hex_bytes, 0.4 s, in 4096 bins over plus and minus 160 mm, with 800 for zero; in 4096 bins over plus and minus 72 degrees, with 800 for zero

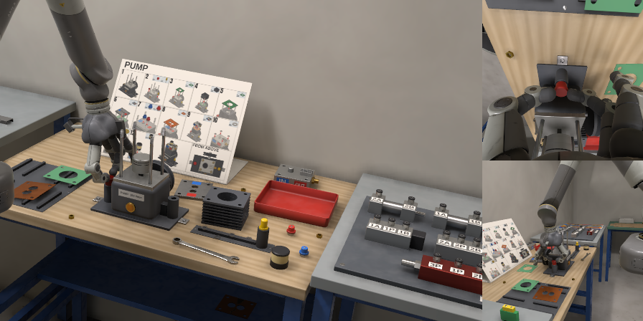R -269 744 1581, 19 98 -7, 34 0 94, 18, tips 0 -24 158, 30 95 176, 0 17 159, -30 94 176. Base. Camera 1596, 4 39 92, 100 -9 0

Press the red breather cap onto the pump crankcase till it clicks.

7EF8017D2800800800E0080070B87C8008008008009618BE800800800800800800
